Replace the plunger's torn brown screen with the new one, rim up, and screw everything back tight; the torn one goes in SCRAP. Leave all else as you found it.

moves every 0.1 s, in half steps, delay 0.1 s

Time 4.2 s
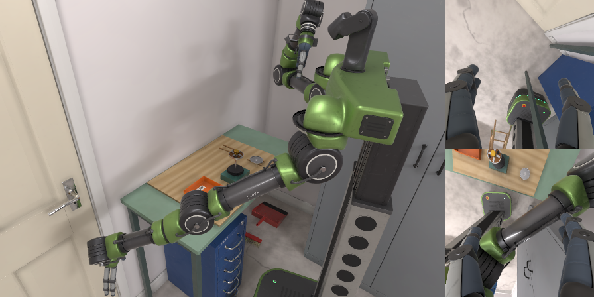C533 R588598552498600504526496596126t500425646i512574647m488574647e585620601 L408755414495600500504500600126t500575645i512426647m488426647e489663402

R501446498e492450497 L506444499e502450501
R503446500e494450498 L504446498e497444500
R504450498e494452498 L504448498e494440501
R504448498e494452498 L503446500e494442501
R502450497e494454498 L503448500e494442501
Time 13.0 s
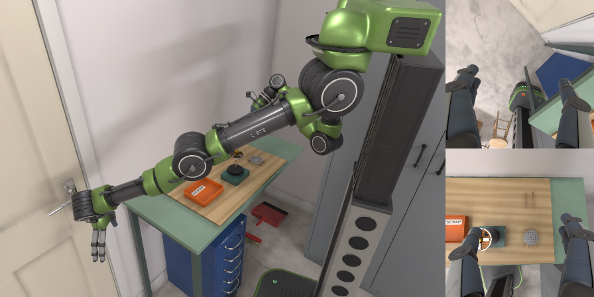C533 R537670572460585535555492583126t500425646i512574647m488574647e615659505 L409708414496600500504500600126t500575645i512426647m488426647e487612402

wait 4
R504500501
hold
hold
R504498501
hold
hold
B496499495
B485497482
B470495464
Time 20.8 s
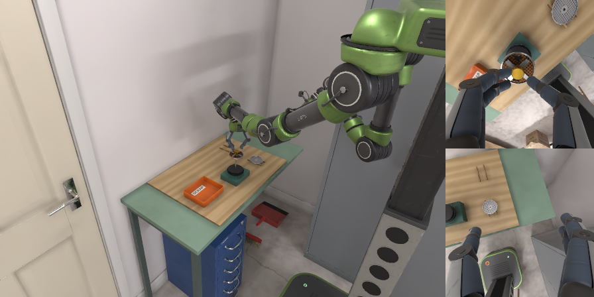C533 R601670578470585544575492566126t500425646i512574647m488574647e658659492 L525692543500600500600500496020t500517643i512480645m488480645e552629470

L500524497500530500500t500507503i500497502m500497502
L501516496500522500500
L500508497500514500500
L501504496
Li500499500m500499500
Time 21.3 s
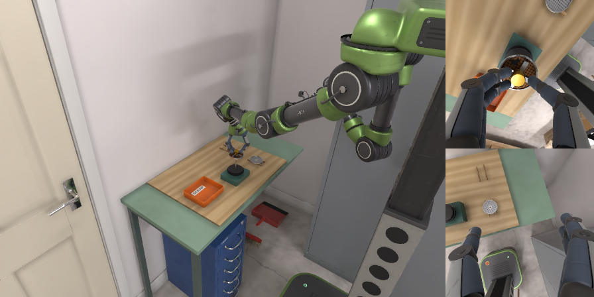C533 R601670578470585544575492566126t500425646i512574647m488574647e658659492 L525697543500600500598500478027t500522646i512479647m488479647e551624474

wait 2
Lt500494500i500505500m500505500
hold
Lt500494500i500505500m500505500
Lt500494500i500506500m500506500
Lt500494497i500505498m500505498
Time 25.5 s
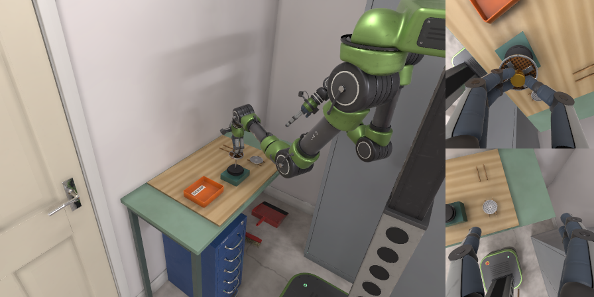C533 R601670578470585544575492566126t500425646i512574647m488574647e658659492 L524697544500600500472500596015t500516645i512484646m488484646e568648450

L502496497500506500500t500495499i500504499m500504499
L502498497500544500500t500501500i500499500m500499500
L502498497498590499500t500502500i500498500m500498500
L502498497500624500500t500503500i500497500m500497500
L501498498500638500500m500497500
L501498498503640500500
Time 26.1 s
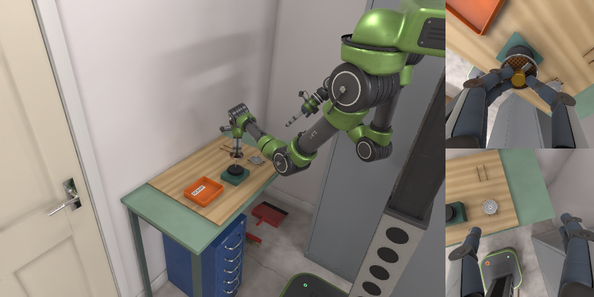C533 R601670578470585544575492566126t500425646i512574647m488574647e658659492 L524697544500600499513501599020t500519645i512481647m488481647e565646452

L501496498501640498500
L502496497501640498500
L502496497501640498500t500501500
L504498495501640498500t500502500i500499500
L504496495500632497500
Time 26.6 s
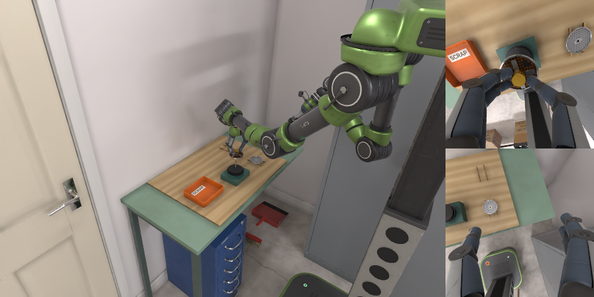C533 R601670578470585544575492566126t500425646i512574647m488574647e658659492 L524697544499600500592501538023t500520646i512480647m488479647e555635464

L504496495498594499500
hold
hold
L501496496500502500500
hold
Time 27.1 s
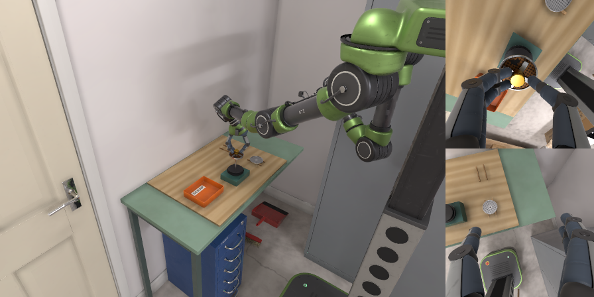C533 R601670578470585544575492566126t500425646i512574647m488574647e658659492 L525697543500600499597500477025t500522646i512479647m488479647e551623474

L501498496t500496500i500505500m500505500
Lt500495500i500506500
Lt500495500i500506500m500506500
Lt500499500i500503500m500501500
Lt500495498i500504498m500504498
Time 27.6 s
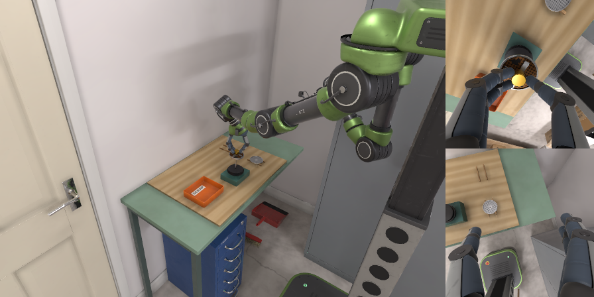C533 R601670578470585544575492566126t500425646i512574647m488574647e658659492 L525696543500600499597500477019t500519646i512483647m488483647e551623475

L501498496500498500500t500490496i500507497m500508497
L500498497500488500500t500486494i500510496m500511496
L501498498502450501500t500487495
L500498500502408501500i500510496
L501498498500376500500
L501498498501366498500
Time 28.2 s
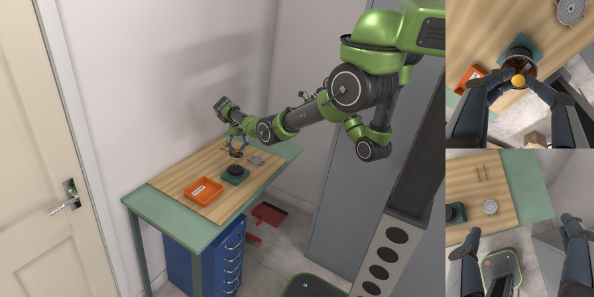C533 R601670578470585544575492566126t500425646i512574647m488574647e658659492 L524697544499600499599501511016t500517645i512484646m488484647e552628470

L501498498501362498500
L500498497503362500500
L500498497502362501500
L500498497502362501500
L501498498502362501500
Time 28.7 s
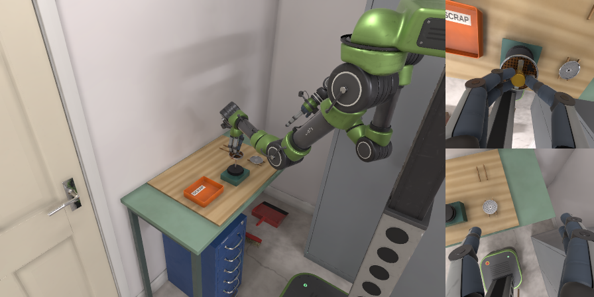C533 R601670578470585544575492566126t500425646i512574647m488574647e658659492 L524697544500600499542501591016t500517645i512484646m488484647e561643456

L501498498503370500500
L500498500503408500500
L498498499502452501500
hold
hold
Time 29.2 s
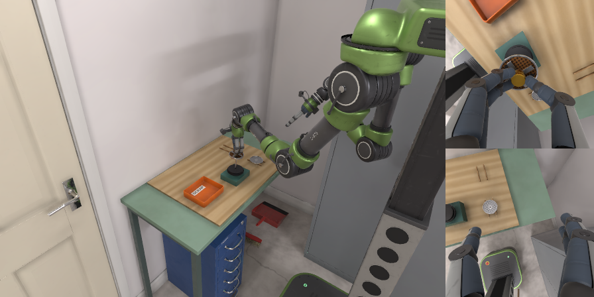C533 R601670578470585544575492566126t500425646i512574647m488574647e658659492 L524697544501600500473500596016t500517645i512484646m488484647e568648450

hold
Lt500491497i500507498m500508497
L502496497500506500500t500497499i500503499m500503499
L502498497500544500500t500501500i500499500m500499500
L502498497500590500500t500502500i500498500m500498500
L502498497500624500500t500503500i500497500m500497500
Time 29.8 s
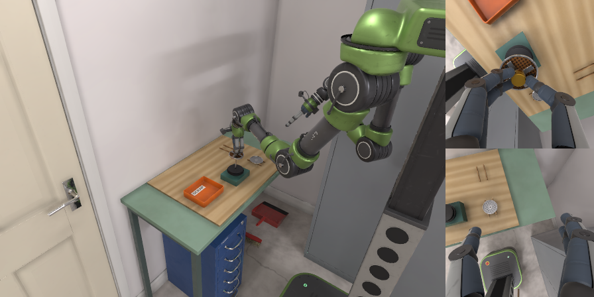C533 R601670578470585544575492566126t500425646i512574647m488574647e658659492 L524696544500600500478500598018t500518645i512483647m488483647e568648450

L504498498501638498500m500497500
L504498498501640498500
L501498498501640498500i500499500
L502496497501640498500t500501500i500499500
L502496497501640498500
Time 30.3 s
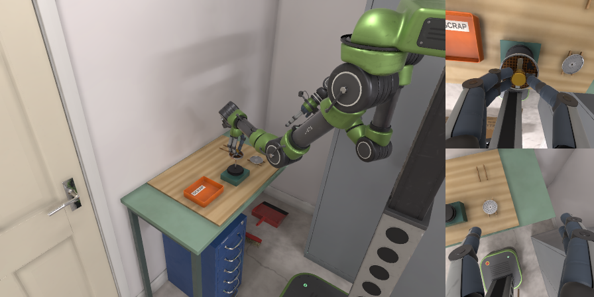C533 R601670578470585544575492566126t500425646i512574647m488574647e658659492 L524697544500600499569501573024t500521645i512480647m488480647e559641458

L504496495501640498500i500499500
L504496495501632498500
L504496495498594499500
hold
hold
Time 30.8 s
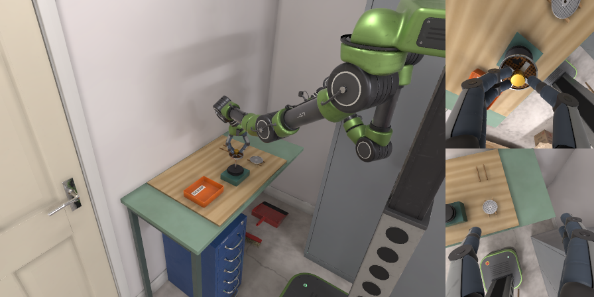C533 R601670578470585544575492566126t500425646i512574647m488574647e658659492 L525697544500600500599500483025t500522645i512479647m488479647e551625473

L501498496500502500500
hold
hold
hold
hold
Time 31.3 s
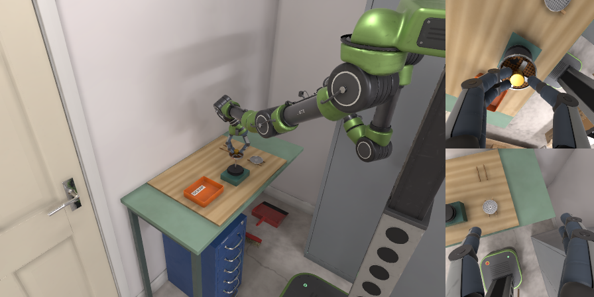C533 R601670578470585544575492566126t500425646i512574647m488574647e658659492 L525696543500600499597500477025t500522645i512479647m488479647e551623475

L500498497
hold
L500498497
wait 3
Lt500496500i500506500m500505500
hold
Lt500496501i500506500m500505500
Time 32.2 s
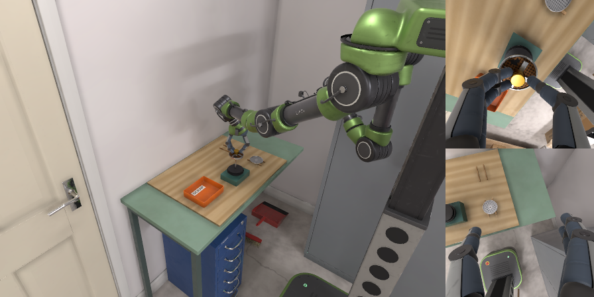C533 R601670578470585544575492566126t500425646i512574647m488574647e658659492 L525697544500600499597500477021t500520645i512481647m488481647e551623475

Lt500500501i500506500m500501500
L501500496500498500500t500497499i500503499m500503499
L501500496500488500500t500492496i500506497m500507497
L500500497500450500500t500488495i500507497m500509497
L500498500502408501500i500507497
L501498498502376501500i500508497m500509497
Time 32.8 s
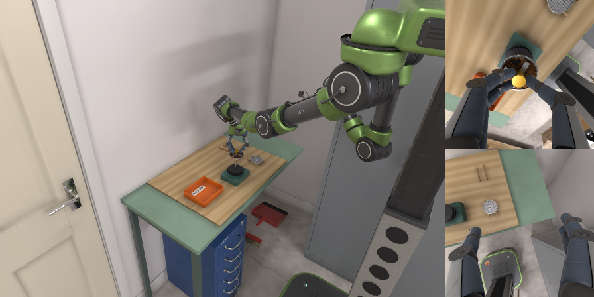C533 R601670578470585544575492566126t500425646i512574647m488574647e658659492 L524697544500600499599500486016t500518645i512485647m488484646e551624473

L501498498503366500500t500489496i500509497m500510497
L501498498501362498500t500488495
L501498498501362498500
L501498498501362498500
L501498498502362501500i500510496m500511496
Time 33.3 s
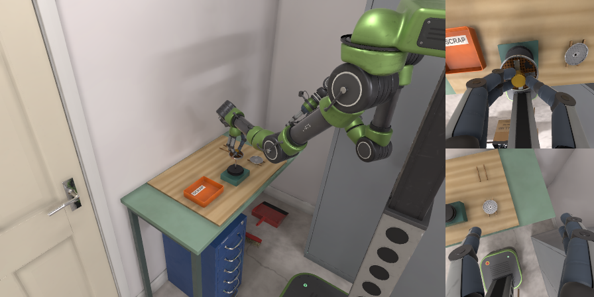C533 R601670577470585544575492566126t500425646i512574647m488574647e658659492 L524697544500600499568501574016t500517645i512485647m488484647e559640458

L500498497502362501500
L498498499502370501500
L500498500502408501500
L500498500502452501500
hold
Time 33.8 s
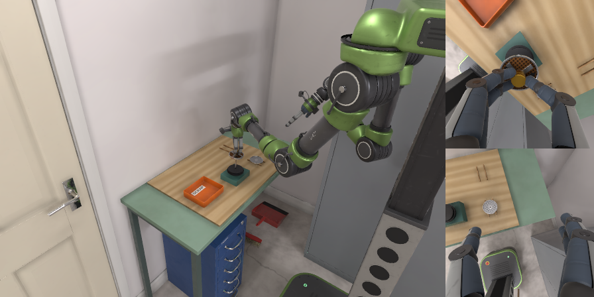C533 R601670578470585544575492566126t500425646i512574647m488574647e658659492 L524697544501600500479501598015t500517644i512485646m488484646e567648451

hold
hold
Lt500491497i500507497m500508497
L501496496500506500500t500497499i500502499m500503499
L501498496500546500500t500501500i500499500m500499500
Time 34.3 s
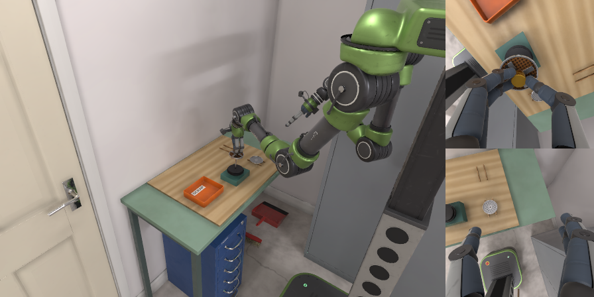C533 R601670578470585544575492566126t500425646i512574647m488574647e658659492 L524697544501600500472500596016t500517645i512485646m488484646e568648451

L502498497500590500500t500502500i500498500m500498500
L502498497500624500500t500503500i500497500m500497500
L504498498501636498500
L501498498503640500500
L501498498503640500500t500499500
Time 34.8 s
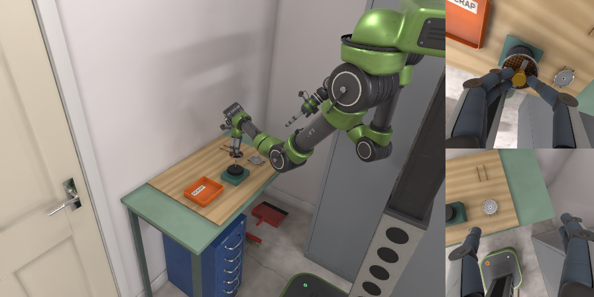C533 R601670578470585544575492566126t500425646i512574647m488574647e658659492 L524697544500600499543501590023t500521645i512481647m488481647e563645454

L502496497501640498500t500499500i500498500m500499500
L502496497501640498500t500501500
L502496494500640497500m500499500
L504496495500632497500
L504496495498594499500
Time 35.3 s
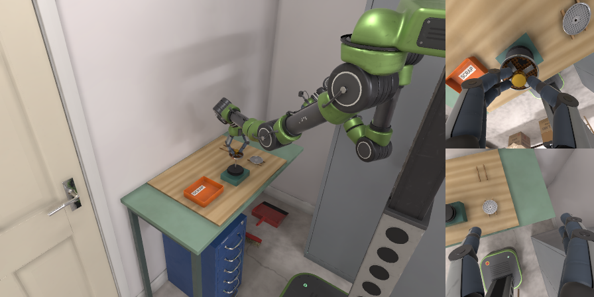C533 R601670578470585544575492566126t500425646i512574647m488574647e658659492 L524697543500600500600500508025t500522645i512479647m488479647e553631467

Lt500500501
L502498494500516500500
L501496496
hold
Lt500495500i500504500m500504500
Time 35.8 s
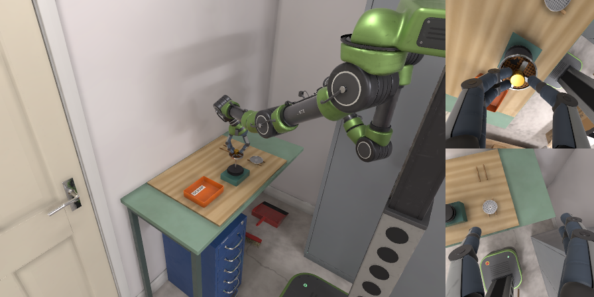C533 R601670578470585544575492566126t500425646i512574647m488574647e658659492 L525696543500600500597500476025t500522646i512479647m488479647e551623475

Lt500494500i500505500m500505500
Lt500494500i500505500m500505500
Lt500499500i500501500m500502500
Lt500495498i500504499m500504499
L501500496500496500500t500490495i500508497m500507497
L501500496500488500500t500486494i500511496m500510496
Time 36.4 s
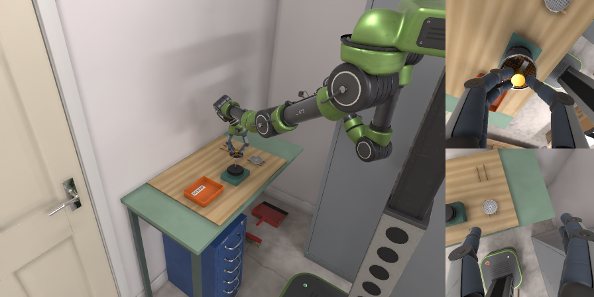C533 R601670578470585544575492566126t500425646i512574647m488574647e658659492 L525696543500600500597500477018t500517646i512482647m488482647e551623475

L500498497500450500500m500510496
L500498500502408501500m500510496
L501498498500376500500
L502498497501364498500
L501498496501362498500
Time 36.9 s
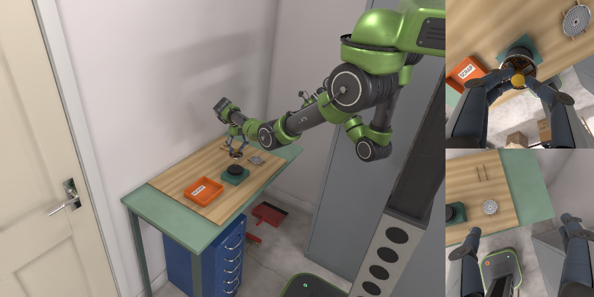C533 R601670578470585544575492566126t500425646i512574647m488574647e658659492 L524697544499600499595501530016t500516645i512483647m488483646e553631467

L500498497501362498500
L500498500502362501500
L500498500502362501500
L501498498502362501500
L500498497502370501500
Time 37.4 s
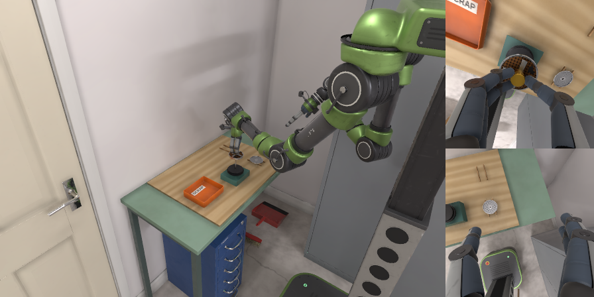C533 R601670578470585544575492566126t500425646i512574647m488574647e658659492 L524697544500600499523501597015t500516645i512483646m488483646e563645454

L500498500503408500500
L500498500502452501500
hold
hold
hold
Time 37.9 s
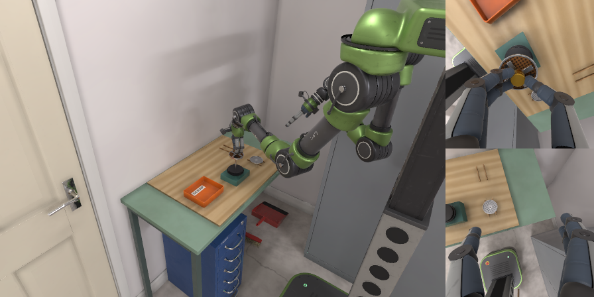C533 R601670578470585544575492566126t500425646i512574647m488574647e658659492 L524697544500600500472500596015t500516645i512483646m488483646e568648450

Lt500491497i500508497m500508498
L501498496500506500500t500497499i500503499m500503499
L502498497500546500500t500501500i500499500m500499500
L502498497500590500500t500502500i500498500m500498500
L502498497500624500500t500503500i500497500m500497500
L502498497501636498500m500497500
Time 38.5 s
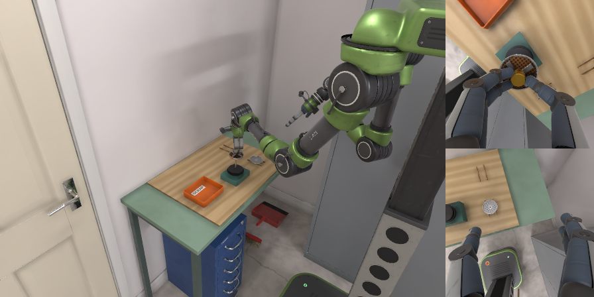C533 R601670578470585544575492566126t500425646i512574647m488574647e658659492 L524696544500600499494501600019t500518645i512481647m488482646e567647451

L501498498501640498500m500498500
L501498498501640498500t500501500
L502496497501640498500
L502496497501640498500
L504496495501640498500t500501500
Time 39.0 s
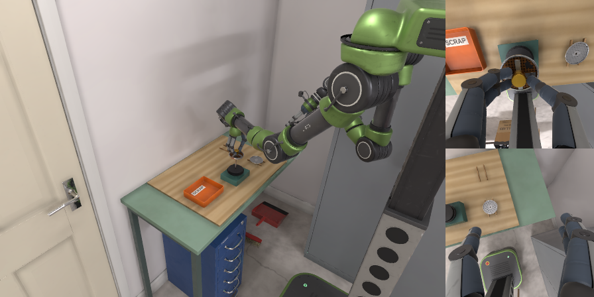C533 R601670578470585544575492566126t500425646i512574647m488574647e658659492 L524697544499600499582501557024t500520645i512479647m488479647e557638461

L504496495500632497500
L504496495500594497500t500501500
hold
hold
hold
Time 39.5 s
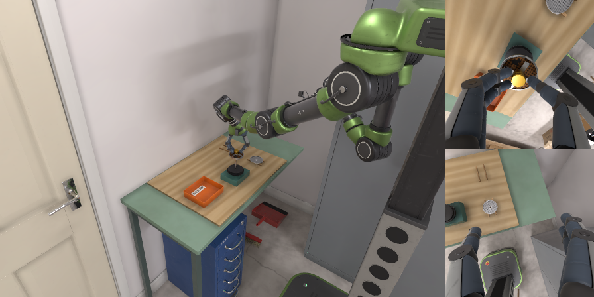C533 R601670578470585544575492566126t500425646i512574647m488574647e658659492 L525696544501600500598499478025t500522645i512479647m488479647e551623474

hold
L501498496499500502500t500496500i500504500m500504500
Lt500495500i500505500m500505500
Lt500495500i500505500m500505500
Lt500495500i500502500m500505500
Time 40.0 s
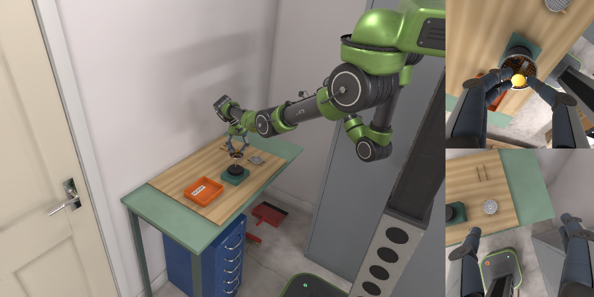C533 R601670578470585544575492566126t500425646i512574647m488574647e658659492 L525696543500600499597500477020t500519645i512482647m488482647e551623475

L500498497500498500500t500496499i500503499m500503499
L500498497502488501500t500492496i500507497m500507497
L500500497502450501500t500488494i500511496m500510496
L501500498502408501500i500510496
L501498498501376498500t500488496i500510497m500510497
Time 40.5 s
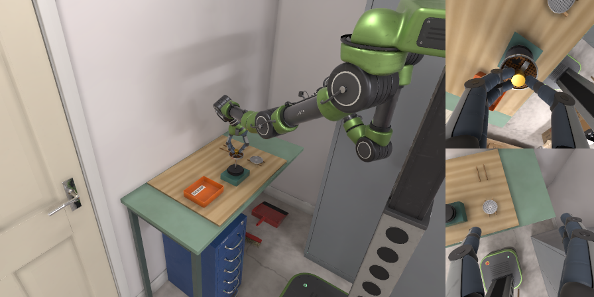C533 R601670578470585544575492566126t500425646i512574647m488574647e658659492 L524697544499600499599501486016t500517645i512483646m488484646e551625473

L501498498501366498500
L501498498501362498500
L500498497501362498500
L500498497503362500500
L500498497502362501500
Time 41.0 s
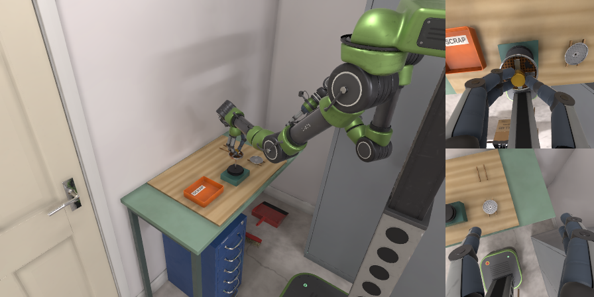C533 R601670577470585544575492566126t500425646i512574647m488574647e658659492 L524696544500600499568501573016t500516645i512484647m488484647e558640458

L501498498502362501500
L501498498502370501500
L500498500503408500500
L500498500503452500500
hold
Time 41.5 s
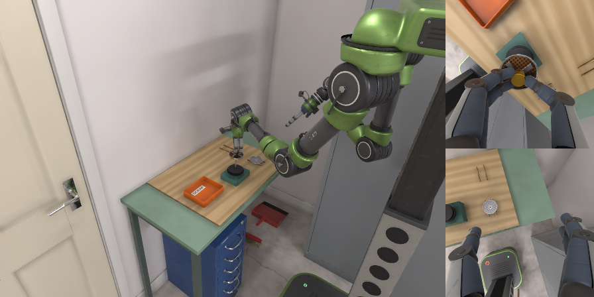C533 R601670578470585544575492566126t500425646i512574647m488574647e658659492 L524696544501600500479500598016t500516645i512484647m488484647e568648451

hold
hold
Lt500491496i500508497m500508497
L502498497500506500500t500497499i500503499m500503499
L502498497499544502500t500501500i500499500m500499500
L502498497500590500500t500502500i500498500m500498500
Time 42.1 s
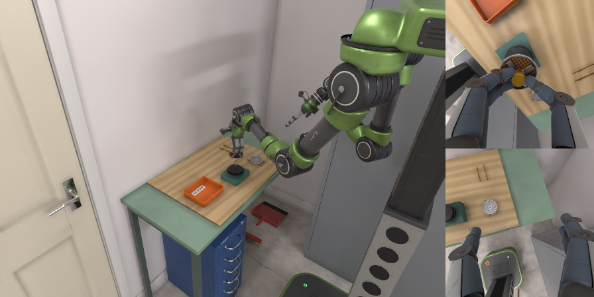C533 R601670578470585544575492566126t500425646i512574647m488574647e658659492 L524696544501600500473500596016t500517645i512483647m488484647e568648450

L501498498500624500500t500503500i500497500m500496500
L503498500501638498500i500497500
L503498500501640498500t500502500
L502498497501640498500
L502496497501640498500
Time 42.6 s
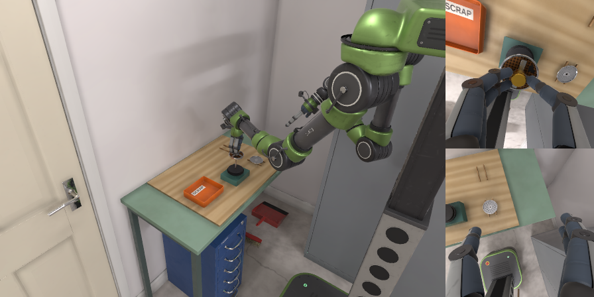C533 R601670578470585544575492566126t500425646i512574647m488574647e658659492 L524697544500600499552501585024t500521645i512480647m488480647e561643456

L502496497501640498500t500501500
L502496497501640498500
L504496495501632498500
L504496495500594497500
hold
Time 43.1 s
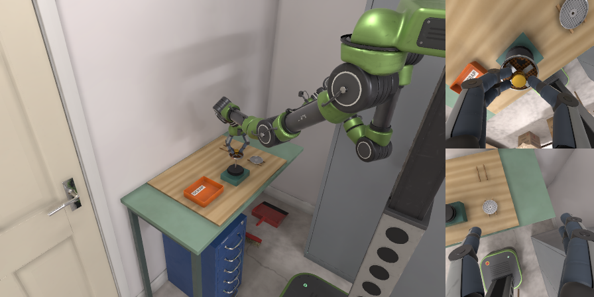C533 R601670578470585544575492566126t500425646i512574647m488574647e658659492 L524697544499600500600501498026t500522645i512479647m488479647e552627471

hold
hold
hold
Lt500496500i500505500m500505500
Li500506500
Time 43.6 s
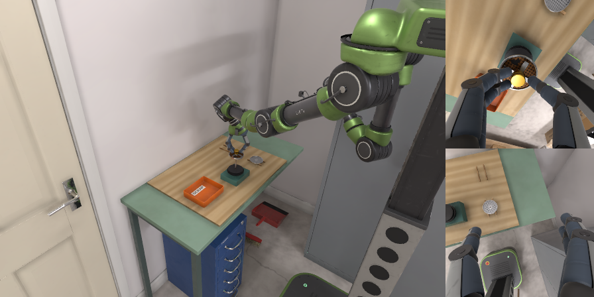C533 R601670578470585544575492566126t500425646i512574647m488574647e658659492 L525696544500600499597499477026t500522645i512479647m488479647e551623475

Lt500495500m500505500
Lt500495500i500506500
Lt500498499i500503499m500503499
L501498496500490500500t500493497i500506497m500507497
L500500497502450501500t500489495i500510496m500510496
